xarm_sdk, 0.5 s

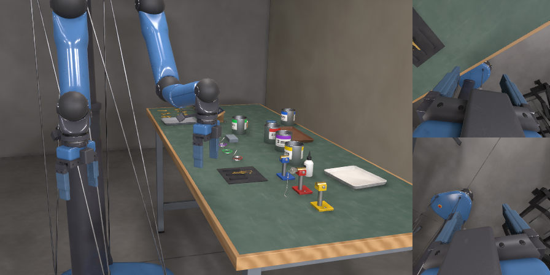R 319 -465 981, 0 0 -100, 0 -100 0, 94. L 497 -81 981, 0 0 -100, 0 -100 0, 94. Base. Camera 1124 -1258 1427, -45 85 -27, 88 47 1
right.set_servo_cartesian([319.2, -464.9, 980.5, -179.8, -0.1, 0.0])
right.set_gripper_position(850)
left.set_servo_cartesian([497.5, -81.4, 981.3, -179.8, 0.1, -0.1])
left.set_gripper_position(850)
base.move(0.0, 0.0, 0.0)

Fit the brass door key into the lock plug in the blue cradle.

right.set_servo_cartesian([318.7, -463.0, 981.5, -180.0, -0.1, 0.0])
left.set_servo_cartesian([496.9, -79.5, 981.6, -180.0, 0.0, 0.0])
base.move(4.0, -7.0, -1.6)
